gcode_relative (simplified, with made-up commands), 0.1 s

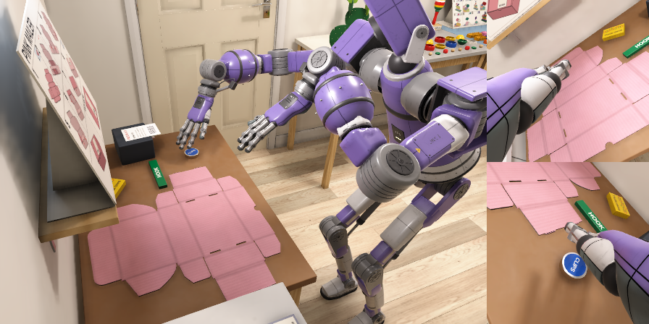R 541 -355 845, -14 0 -99, 86 50 -12, 28, tips 55 104 75, 26 140 101, 4 153 102, -17 145 97. L 471 1 1015, 0 0 -100, -100 0 0, 30, tips 55 -104 74, 27 -144 97, 5 -153 102, -17 -144 97. Base. Camera 892 691 1538, -35 -73 -59, -91 41 2

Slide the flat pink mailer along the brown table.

T1 G91 G1 X1.6 Y11.9 Z4.0 A-0.4 B0.2 C6.5 S28.2
T2 G91 G1 X0.0 Y0.0 Z0.0 A0.0 B0.0 C0.0 S29.8
